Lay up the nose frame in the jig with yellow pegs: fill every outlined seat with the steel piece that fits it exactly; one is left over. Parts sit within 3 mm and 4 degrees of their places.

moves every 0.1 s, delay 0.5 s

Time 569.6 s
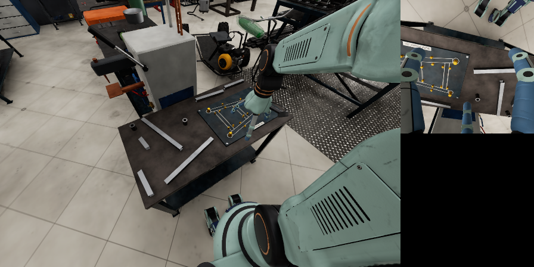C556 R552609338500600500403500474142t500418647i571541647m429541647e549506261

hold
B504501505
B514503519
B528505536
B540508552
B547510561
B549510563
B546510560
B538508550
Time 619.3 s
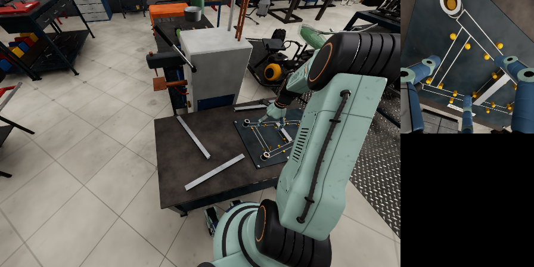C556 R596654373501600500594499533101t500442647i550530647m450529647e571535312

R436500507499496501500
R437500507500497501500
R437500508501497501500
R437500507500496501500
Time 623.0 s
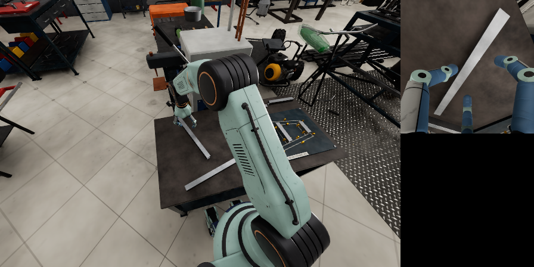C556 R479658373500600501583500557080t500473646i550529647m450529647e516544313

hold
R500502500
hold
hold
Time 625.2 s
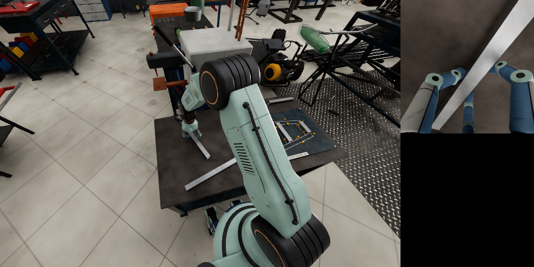C556 R486674363500600500583500556047t500488648i534523646m466523647e517546314

R524462505500511500500
R541467508500517500500
R555478511500523500500
R562488513500527500500
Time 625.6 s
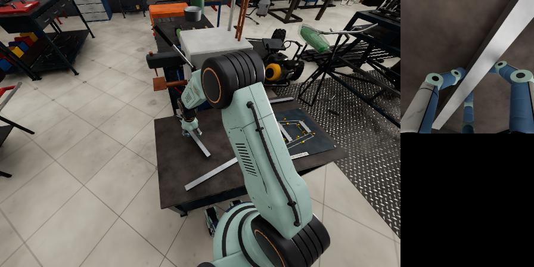C556 R487669363500600500583500556047t500488648i534523646m466523647e518543312

R565495513499529500500
R566498513500529499500
R565499512500528499500t500508497i503497501m498496500
R566499513500528499500t500512495i504494501m496494500
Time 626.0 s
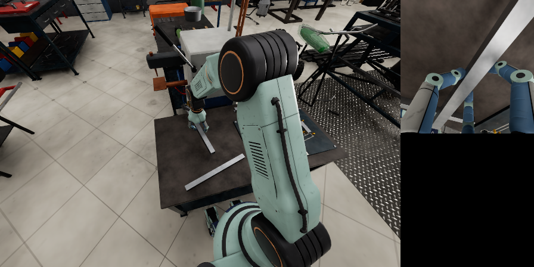C556 R500655366500600501592500540047t500488648i534523646m466523647e526534308

R566499513500528499500t500517492i506491501m495492499
R566499513500529499500t500520490i505490500m495489499
R565498513500528499500t500521489i504489500m496489499
R565498513500528499500t500522487i503488498m498488499
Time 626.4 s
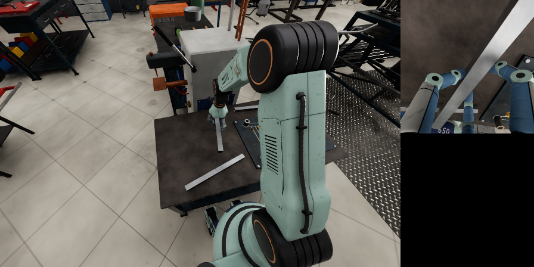C556 R528653371499600500600501497047t500488648i534523646m466523647e538531308

R565498513500528499500
R564499513500528499500
R564499513500528499500
R565499513501528499500
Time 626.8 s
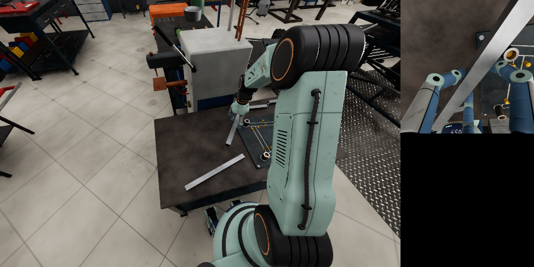C556 R557653377499600500590501456049t500489648i536524647m464524646e551532312

R566499513501529499500
R564500513500528499500
R558503512500525499500
R549507510500521499500
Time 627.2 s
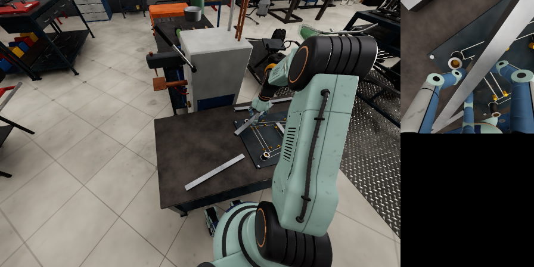C556 R581653383499600500567500426049t500489648i536524647m465524646e564538316

R531511506500513499500
R514512503501506499500
R504507501
hold
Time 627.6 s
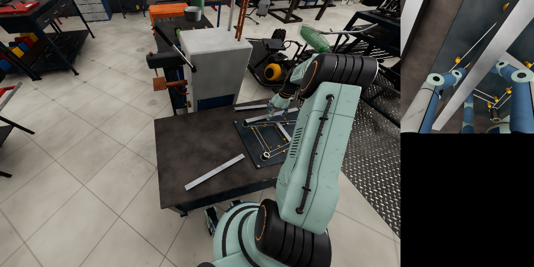C556 R610653389499600500530500405049t500489648i536524646m465524646e579548320

R499499500500500500500
hold
hold
R500498500
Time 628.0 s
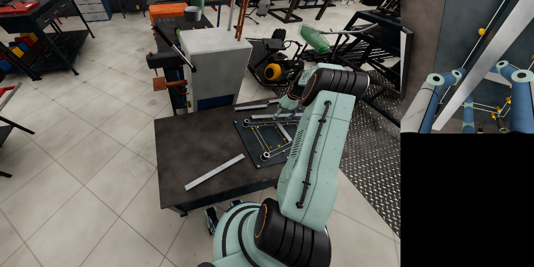C556 R625659391500600500508500400049t500489648i536524646m465524646e587558322

R500499500499500500500
R501501501
R500503501
R500504500
R500504500
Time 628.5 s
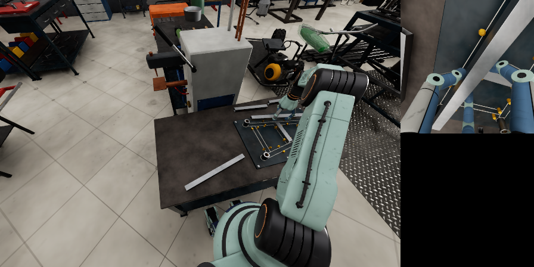C556 R625659392500600500508500400049t500489648i536524646m465524646e587558323

R500504500
R500503500
R500504499
R499504499
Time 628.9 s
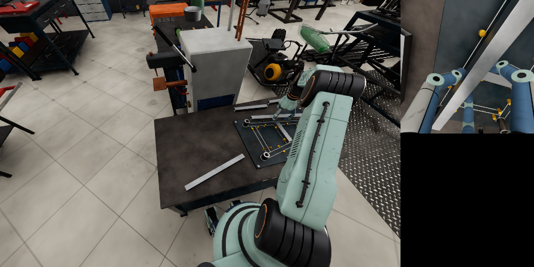C556 R625660392500600500508500400049t500489648i536524646m465524646e588560323

R499504499
R498503498
R498503497
R498503498
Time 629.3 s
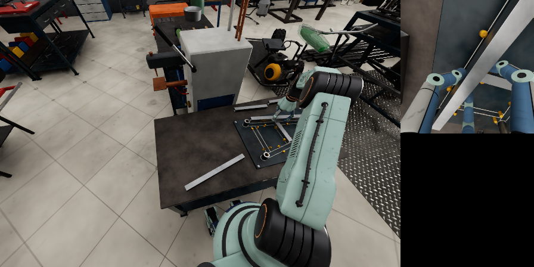C556 R625663392500600500508500400049t500489648i536524646m465524646e588561324

R499503499
R500504500
R500504500
R500504500
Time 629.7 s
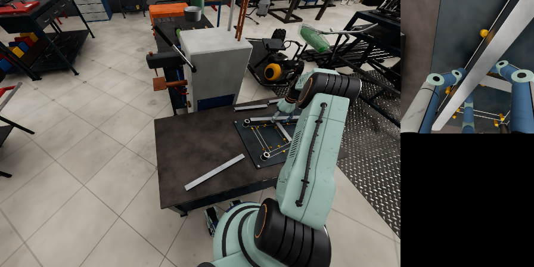C556 R625665392500600500508500400049t500489648i536524646m465524646e588562324

R500505500
R500505500
R500504500
R500503500
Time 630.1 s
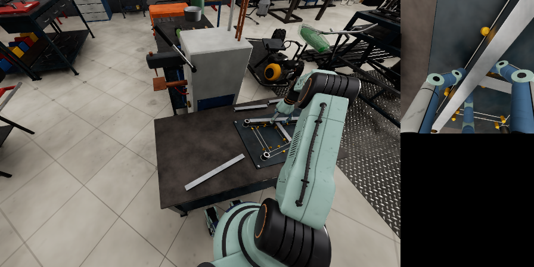C556 R624667391500600500508500400049t500489648i536524646m465524646e588562324

hold
hold
Rt500499499i503502500m497502500
Rt500492498i515508500m485508500
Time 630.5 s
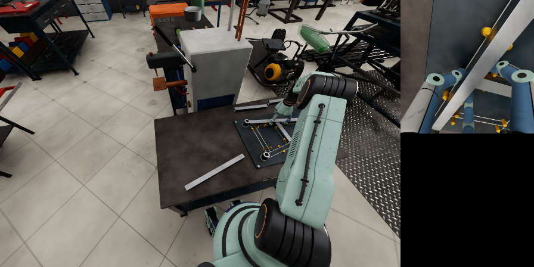C556 R624670391500600499508499400049t500490647i536525646m465525646e588564325

Ri515508500m485508500
Rt500492498i515508499m485508499
R500502500t500489500i507502499m493502499
Rt500490501i501498500m499498500
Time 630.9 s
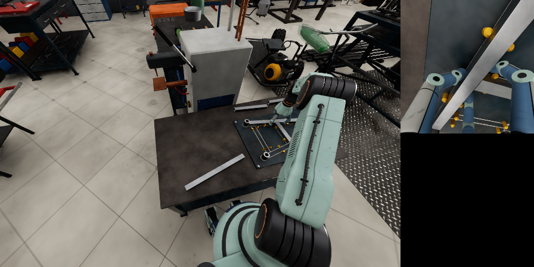C556 R624671391500600500508500400049t500490647i536525646m465525646e588564325

Rt500494502i498496501m502496501
hold
Ri499498500m501498500
hold
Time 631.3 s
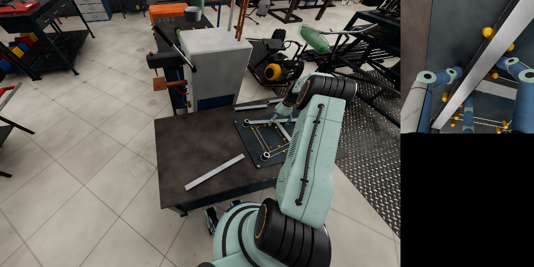C556 R624671391500600500508500400075t500482645i550533646m451533647e588564325

Ri500499500m500499500
hold
R500499500
R500496500
R500491500
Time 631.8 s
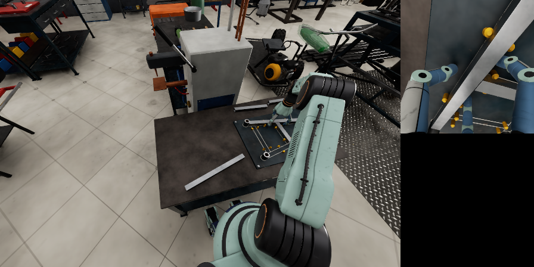C556 R624671391500600500508500400080t500473647i550529646m450529647e588565325

R500481500
R500470500
R500460500
R500455500
R500462500500500500500
R500474500
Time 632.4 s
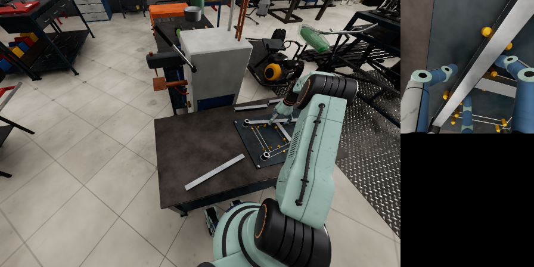C556 R624669391500600500508500400080t500473647i550529647m450529647e588564325

R500487500
hold
hold
hold
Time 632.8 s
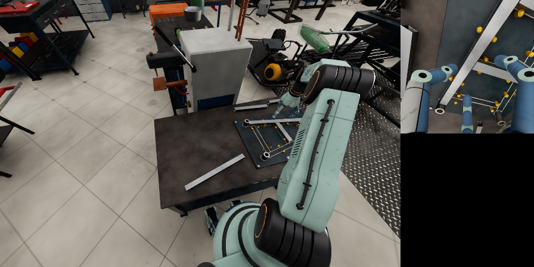C556 R624651391500600500508500400080t500473647i550529647m450529647e586555321

hold
hold
B500498500
B499496500
B499493500
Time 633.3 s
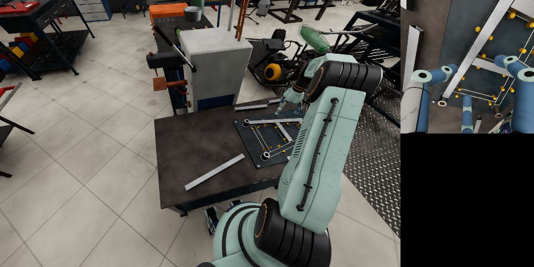C556 R624646391500600500508500400080t500473647i550529647m450529647e586552320

B500489500
B500486500
B500484500
B499481500
B499478500
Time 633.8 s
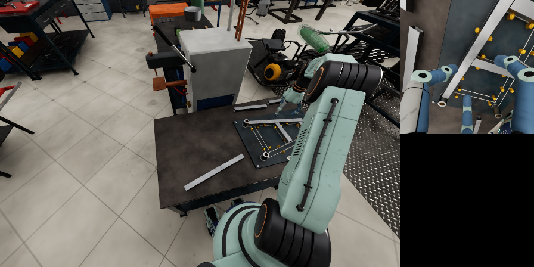C556 R624646391500600500508500400080t500473647i550529647m450529647e585552320

B499475500
B499473500
B499471500
B499469501
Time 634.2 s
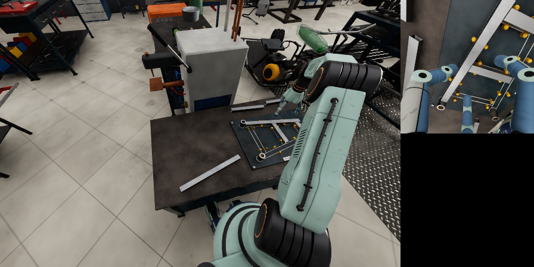C556 R624646391500600500508500400080t500473647i550529647m450529647e586552320

B499467501
B499466500
B499465500
B499463500
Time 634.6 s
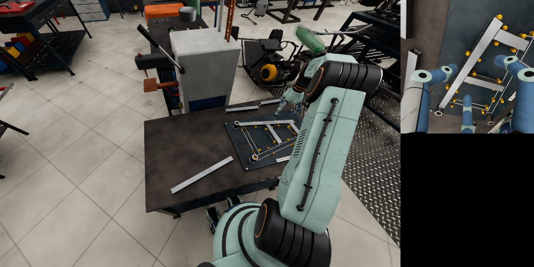C556 R624646391500600500508500400080t500473647i550529647m450529647e584552319

B499462500
B499461500
B499461501
B499461501
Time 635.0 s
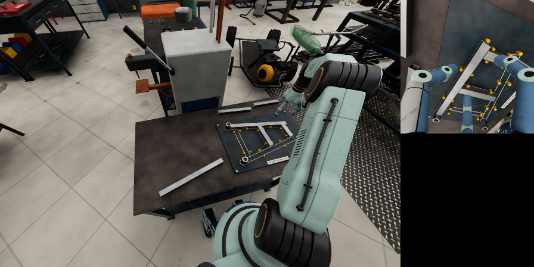C556 R624646391500600500508500400080t500473647i550529647m450529647e584552319

B499461500
B499460500
B499461500
B499463500
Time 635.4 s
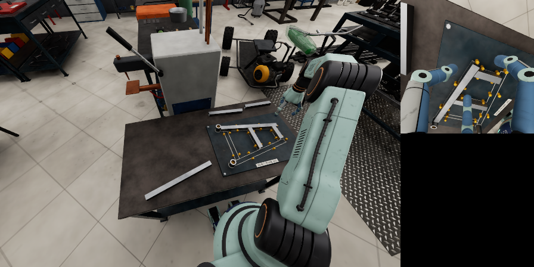C556 R624646391500600500508500400080t500473647i550529647m450529647e586552320

B498464500
B498464501
B499466501
B500467500
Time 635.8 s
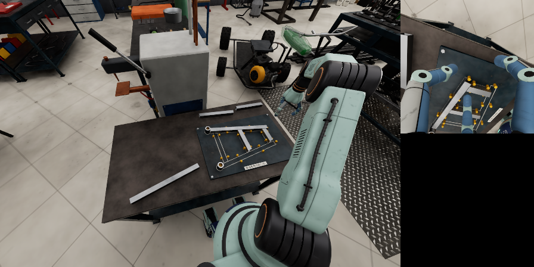C556 R624646391500600500508500400080t500473647i550529647m450529647e583552319

B499469500
B499471500
B499474500
B499476500
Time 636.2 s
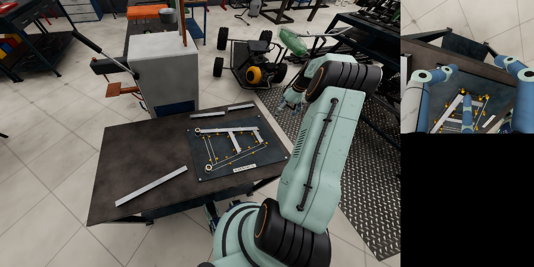C556 R624646391500600500508500400080t500473647i550529647m450529647e584552320

B499479500
B500482500
B500485500
B500487501
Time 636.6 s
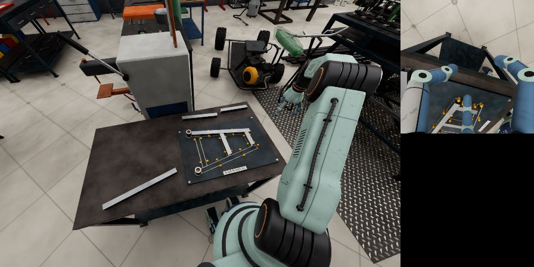C556 R624646391500600500508500400080t500473647i550529647m450529647e584552320

B500490501
B500493500
B499496500
hold
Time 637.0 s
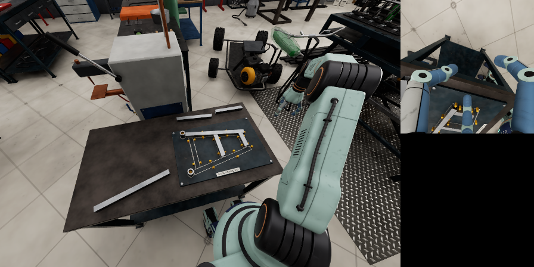C556 R624646391500600500508500400080t500473647i550529647m450529647e585552320

hold
hold
hold
hold
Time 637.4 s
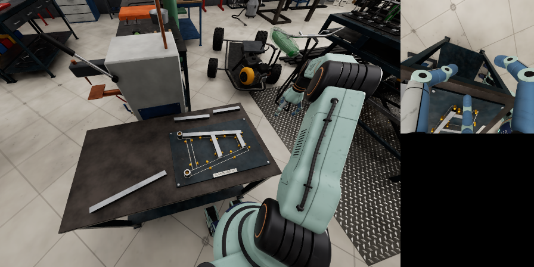C556 R624646391500600500508500400080t500473647i550529647m450529647e585552320

hold
R495501501500495500500t500489500i491495500m509495500
R490502503500489500500i490494500m510494500
R483503506500481500500i490494500m510494500
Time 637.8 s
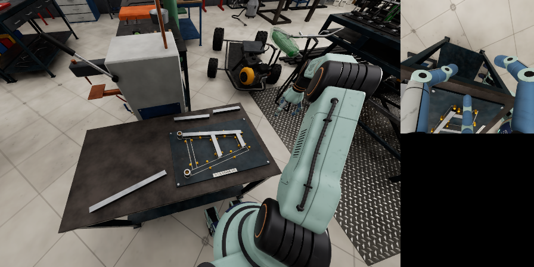C556 R624646391500600500508500400080t500473647i550529647m450529647e586552320

R477503508500474500500i490494500m510494500
R470504509500468500500t500502499i498499500m502499500
R465506510500463500500t500509497i491495498m509495498
R464506511500461500500t500499500i496497500m504497500
R464505511500460501500i496498500
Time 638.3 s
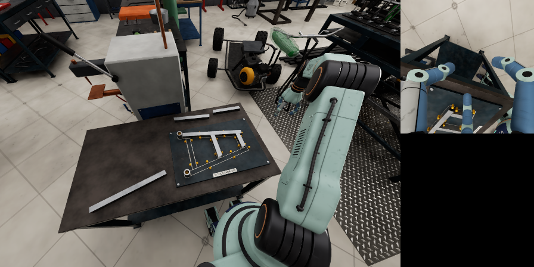C556 R622647392500600500516500401076t500465647i544526647m456526647e585552320

R464505511500460501500t500495501
R464505511500460500500
R464505511500460500500
R464505511500460501500
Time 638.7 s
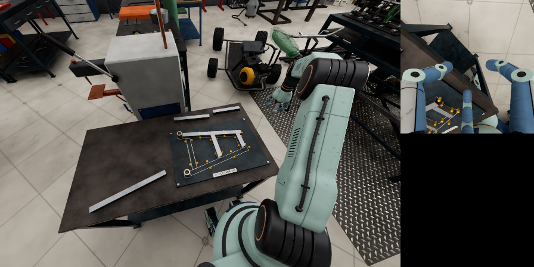C556 R612648395500600500553500415066t500464647i538522647m463522647e578551322

R464505511500461501500
R463505511500460500500
R464504511500460500500
R464503511500461501500
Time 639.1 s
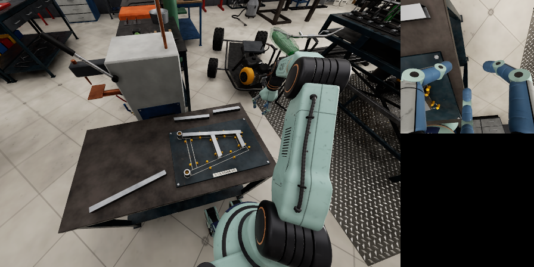C556 R594651400500600500595500467060t500462646i533519646m467519647e571552325

R464503511500461501500
R464502511500460500500
R464502511500460500500
R463501511500460501500
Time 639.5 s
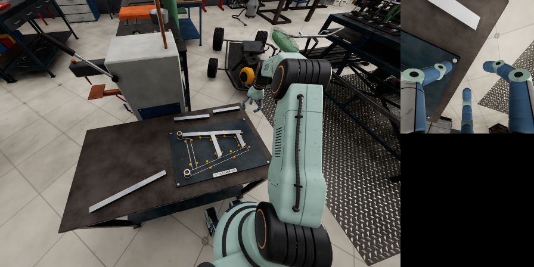C556 R578653405500600500596500527060t500462646i533519646m467519647e563554327

R464502511500460501500
R465504511500461500500
R468506510500465500500
R473509509500470500500
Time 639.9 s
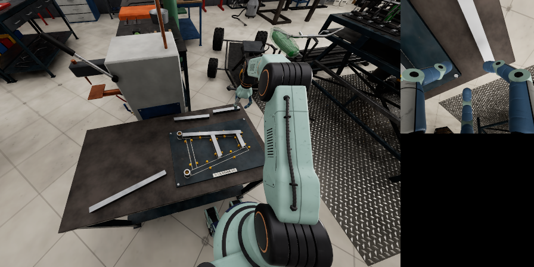C556 R562654409500600500564500577060t500462646i533519646m467519647e556557330

R483513506500481500500
R492515502500491501500
R498510500
hold
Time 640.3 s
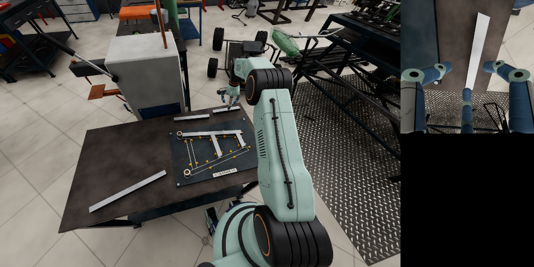C556 R546655414500600500509500600060t500462646i533519646m467519647e549563332

hold
hold
R509507503
R515516505501501499500
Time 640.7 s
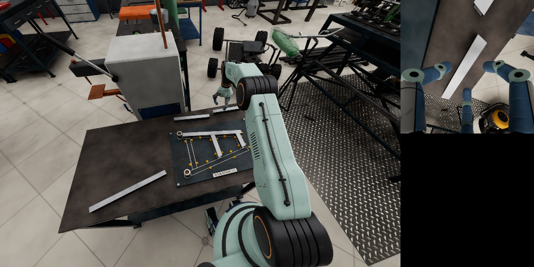C556 R538659416500600499479501598060t500462646i533519646m467519647e545570334

R512523504
R504525501
R501521501
R500514500
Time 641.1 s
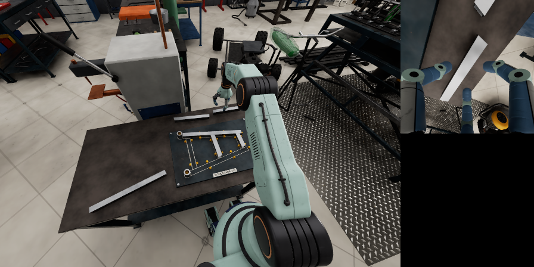C556 R538661417499600500478500598060t500462646i533519646m467519647e545570335

R500506500
hold
hold
hold
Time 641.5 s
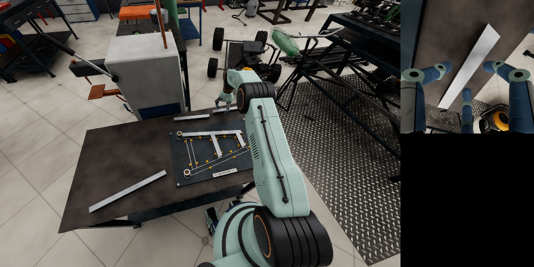C556 R542670418500600500479500598060t500462646i533519646m467519647e547576336

Rt500508502i494496501m507496500
hold
Rt500509501i493496500m508496500
Rt500512499i492496499m508496499
Rt500512498i494496499m508496499
Rm507495500
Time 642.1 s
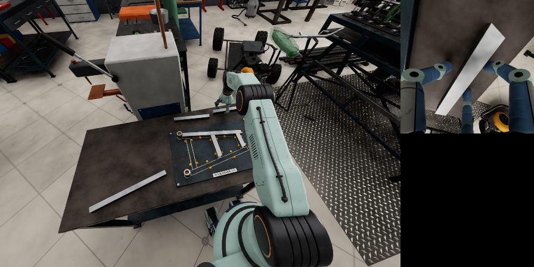C556 R542674418500600500479500598060t500462646i533519646m467519647e547579337

Rt500511498i496497500m507495500
Rt500513497i494495500m506493499
Rt500514496i494494499m506491497
Rt500517494i493492498m504490496
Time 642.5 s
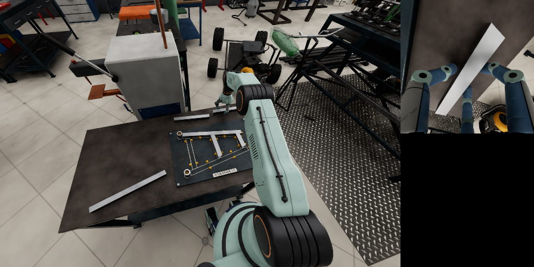C556 R542674418500600500479500598044t500471648i527516647m474515647e547579337

Rt500519492i493490497m501489497
Rt500520490i493488496m500489497
hold
R500499500
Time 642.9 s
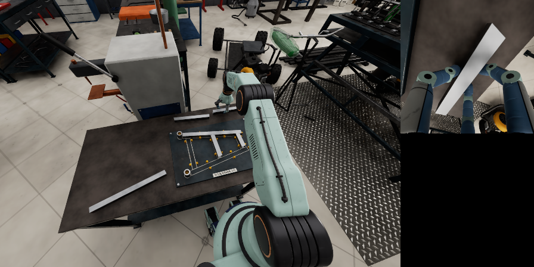C556 R542673418500600500479500598034t500478648i523515647m479515648e547579337

R500496500
R500490501t500504498i500497499m501496499
R500483500t500506497m502494498
R498474496500502500500t500509495m503492497
R494467491500505500500t500514494m502490497
R484467478500512500500t500517492m503489496
R474473464500519500500t500519491i500496499m503488496
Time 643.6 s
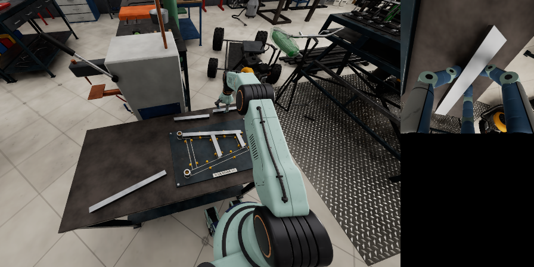C556 R542673418500600500479500598033t500480648i521516648m478515648e547578337

R467482453500525500500
R464491448499529500500
R463496446499530500500
R463498447499530500500
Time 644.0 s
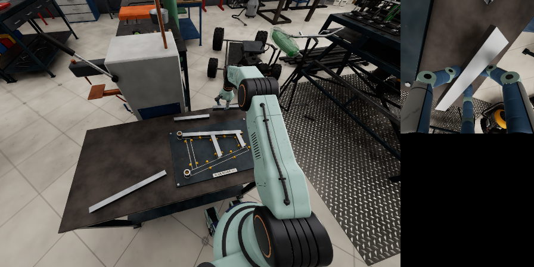C556 R541663416500600501483499598034t500479647i521516647m478514647e546570334

R463499446499530500500
R462500446499530501500
R462499446499530501500
R462499447499530500500
